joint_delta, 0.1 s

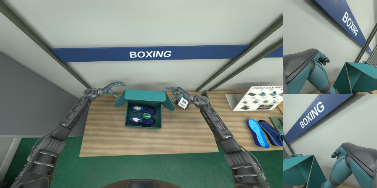R joints 7 41 -21 82 -53 47 146, 516 -214 312, -7 90 -44, 96 19 23, 68, tips 15 -10 124, 15 102 125, 6 43 74, -10 40 66. L joints 21 38 -35 73 -50 50 145, 541 157 316, -20 -88 -43, -92 32 -22, 96, tips 15 11 123, 21 -104 125, 4 -104 125, -13 -105 122. Torso joints 687. Base. Head 0 66. Camera 220 0 978, 41 0 -91, 0 -100 0

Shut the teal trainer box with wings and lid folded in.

R530494469499488530498499t501500500i500502500m500500500r500500500 L523487477498489532493500t501500500i500500500m500500500r500500500
